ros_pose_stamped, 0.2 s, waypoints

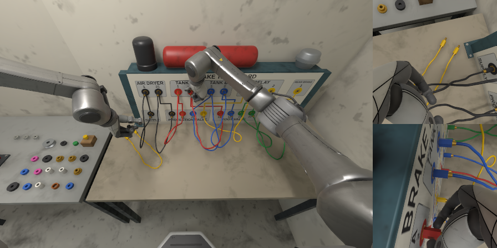R 767 -31 252, 52 51 -68, -11 -76 -65, 9, tips 17 33 122, 18 69 124, 7 47 80, -11 44 71. L 554 200 241, 44 -71 -56, 0 -62 78, 10, tips 17 -32 122, 18 -70 124, 7 -47 80, -11 -43 71. Base. Head -1 47. Camera 137 1 702, 68 -1 -74, -1 -100 0
right_pose: {position: {x: 0.7671, y: -0.0309, z: 0.2519}, orientation: {x: -0.906, y: 0.145, z: -0.238, w: 0.318}}
right_gripper: {position: 0.0092}
right_thumb: {thumb_x: 0.0168, thumb_y: 0.0326, thumb_z: 0.1217}
right_index: {index_x: 0.0179, index_y: 0.0689, index_z: 0.1239}
right_middle: {middle_x: 0.0071, middle_y: 0.0471, middle_z: 0.0795}
right_ring: {ring_x: -0.0107, ring_y: 0.0438, ring_z: 0.0708}
left_pose: {position: {x: 0.5543, y: 0.2005, z: 0.2412}, orientation: {x: 0.877, y: 0.098, z: 0.203, w: 0.425}}
left_gripper: {position: 0.0104}
left_thumb: {thumb_x: 0.0166, thumb_y: -0.0320, thumb_z: 0.1223}
left_index: {index_x: 0.0179, index_y: -0.0699, index_z: 0.1242}
left_middle: {middle_x: 0.0069, middle_y: -0.0471, middle_z: 0.0798}
left_ring: {ring_x: -0.0110, ring_y: -0.0433, ring_z: 0.0709}
base: {forward: 0.0000, left: 0.0000, turn_left: 0.000}
head: {pan: -0.011, tilt: 0.821}

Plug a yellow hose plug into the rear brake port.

right_pose: {position: {x: 0.7595, y: -0.0355, z: 0.2588}, orientation: {x: -0.906, y: 0.145, z: -0.238, w: 0.319}}
right_thumb: {thumb_x: 0.0171, thumb_y: 0.0326, thumb_z: 0.1217}
right_index: {index_x: 0.0176, index_y: 0.0688, index_z: 0.1239}
right_middle: {middle_x: 0.0071, middle_y: 0.0473, middle_z: 0.0801}
right_ring: {ring_x: -0.0107, ring_y: 0.0437, ring_z: 0.0706}
left_pose: {position: {x: 0.5550, y: 0.2023, z: 0.2399}, orientation: {x: 0.881, y: 0.103, z: 0.208, w: 0.412}}
left_thumb: {thumb_x: 0.0166, thumb_y: -0.0310, thumb_z: 0.1223}
left_index: {index_x: 0.0179, index_y: -0.0697, index_z: 0.1241}
left_middle: {middle_x: 0.0069, middle_y: -0.0474, middle_z: 0.0798}
left_ring: {ring_x: -0.0110, ring_y: -0.0435, ring_z: 0.0705}
base: {forward: 0.0003, left: 0.0000, turn_left: 0.000}
